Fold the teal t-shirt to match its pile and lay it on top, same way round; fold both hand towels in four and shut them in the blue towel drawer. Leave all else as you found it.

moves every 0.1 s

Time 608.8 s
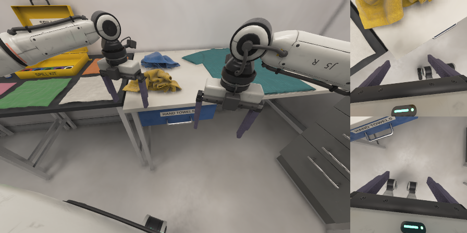C546 R536585316500600500596500472128e598526274 L455586353500600500596500473128e398528305 E516546

hold
E490497
E465491
E431482
E400473
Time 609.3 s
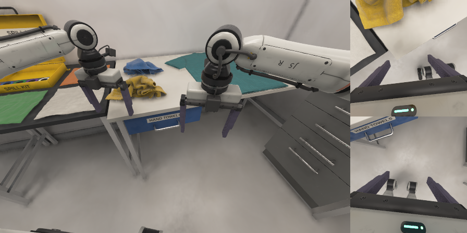C543 R520586320500600500599500490128e589527290 L434587343500600500599500490128e386529285 E506543

E383468
E383468
E402474
E435483
hold
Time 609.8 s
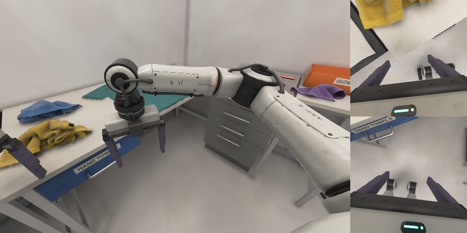C535 R472589316500600500591500541128e547530325 L387590292500600500591500541128e374532219 E476535

hold
hold
hold
hold
hold
R518499499 L503499489
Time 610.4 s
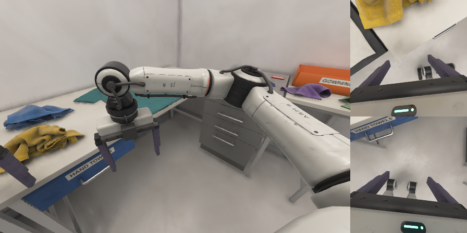C535 R471589315500600500590500544128e544530326 L385590289500600500590500544128e374532216 E474534

R535498499 L505498479
R542497499 L507496475
R542497498 L506496475
R541498498 L506497474
R541497499 L506497474
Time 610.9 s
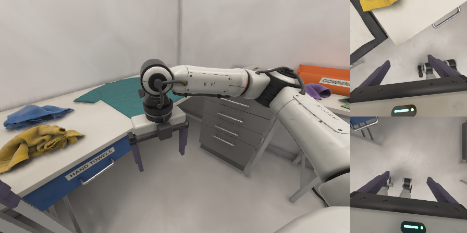C535 R493587315499600500590501543128e565531327 L388588275500600500590500544128e372533204 E474534

R541498499 L506497475
R542498498 L506497475
R542498498 L506497475
R541497499 L506497475
R541497499e540501483 L506497475
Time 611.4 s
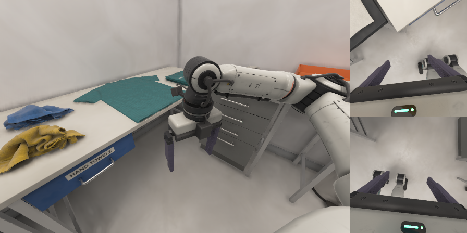C535 R516586314499600500590501543128e588533321 L392586261500600500590500544128e372534191 E474534

R541498498e540501480 L506497475
R541498499e540503477 L506497474
R541497499e539503474 L507497474
R541497499e538504471 L506497475
R541498499e536508469 L506497475
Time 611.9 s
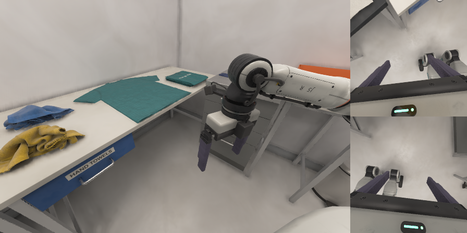C535 R539585313499600500590501544128e610535307 L395585248500600501590500544128e374536179 E474534

R541498498e532508467 L506497475
R542497498 L506497475
R541497499 L506497475
R538498499 L506498477
R524499499 L504499486
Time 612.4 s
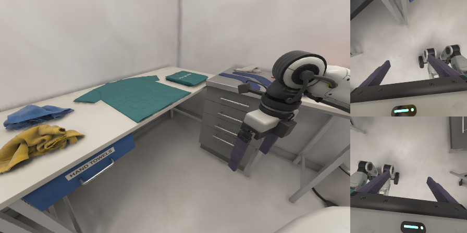C535 R560583312499600500590501543128e626539287 L398583235500600501590500544128e378539167 E474534

hold
hold
hold
R500500500 L500499500
R500497500e500497500 L500497500e500497500
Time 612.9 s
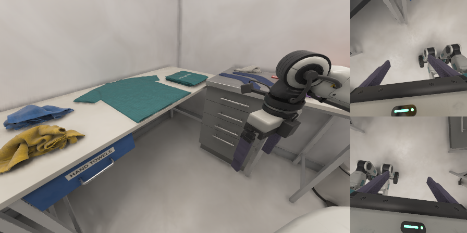C535 R561583312500600500590500543128e627539286 L398583234500600500590500544128e378540166 E474534

R500492500e500492500 L500492500e500492500
R500487500e500486500 L500486500e500486500
R500482500e500482500 L500481500e500482500
R500477500e499480501 L500477500e499480501
R500475500e499480502 L500476500e499479502
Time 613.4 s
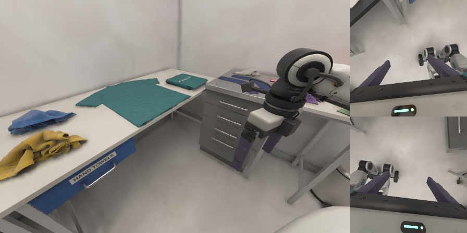C535 R561582312500600500590500543128e627540286 L398582234500600500590500544128e378540166 E474534

R500478500e500480501 L500478500e500480501
R500480501e500480500 L500480500e500480500
R500480500e500480500 L500480500e500480500
R500481500e500480499 L500482500e500480500
R500481500e500480499 L500481500e500480500
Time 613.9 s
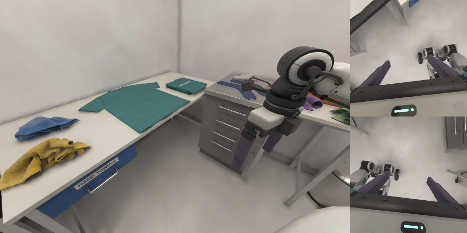C535 R561582312500600500590500543128e626540286 L398582234500600500590500544128e378540166 E474534

R500479500e500480500 L500479500e500480500
R500480500e500480500 L500480500e500480500
R500481500e500480500 L500481500e500480500
R500480500e500480500 L500480500e500480500
R500481500e500480499 L500481500e500480500
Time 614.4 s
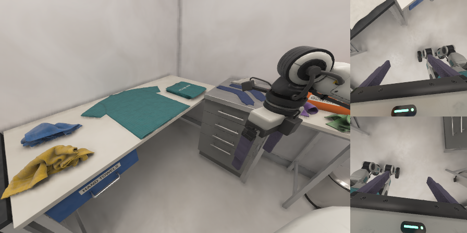C535 R561581312500600500590500543128e626540286 L398581234500600500590500544128e378540166 E474534

R500480500e500480500 L500480500e500480500
R500481500e500480500 L500481500e500480500
R500480500e500480500 L500480500e500480500
R500481500e500480500 L500481500e500480500
R500481500e500480500 L500481500e500480500
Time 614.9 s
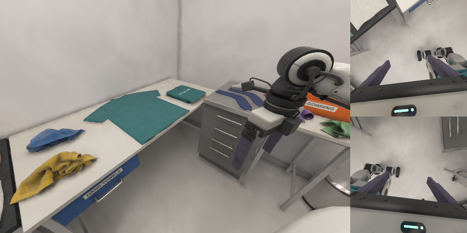C535 R561582312500600500590500543128e626540286 L398582234500600500590500544128e378540166 E474534

R500483500e501480499 L500483500e500481499
R500488500e501483498 L500488500e501483498
R500494500e501490498 L500494500e501490498
hold
hold
